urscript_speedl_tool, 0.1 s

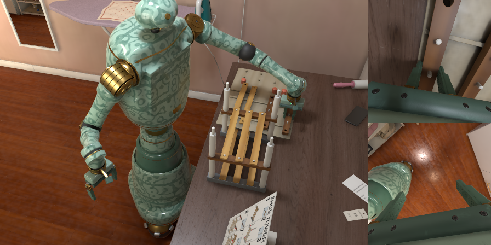R -363 1185 855, 0 100 0, -60 0 -80, 110. L 504 1277 1346, 0 100 0, -94 0 34, 31. Base. Camera 1305, -2 70 72, 100 3 0

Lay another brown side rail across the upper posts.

speedl(in_tool([0.000, 0.000, 0.000, 0.00, 0.00, 0.00]), a=5) # right
rq_move(0) # right
speedl(in_tool([0.047, -0.011, -0.170, -0.01, 0.00, 0.13]), a=5) # left
rq_move(254) # left
set_base([0.000, 0.000, 0.00])
